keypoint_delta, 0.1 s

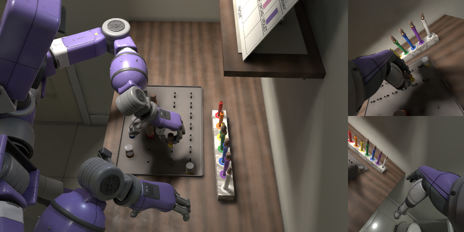R -44 792 376, 0 100 0, 99 0 13, 96, tips 15 -12 123, 21 106 124, 4 106 125, -13 107 122. L -19 961 707, 3 100 5, -100 4 -9, 15, tips 15 -28 124, 24 -58 125, 7 -59 126, -10 -41 58. Base. Camera 1055, -1 77 64, 100 1 0

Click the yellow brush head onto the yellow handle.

R500500500 L540477518517500501487501499t501490497i499505498m500505498r500500499
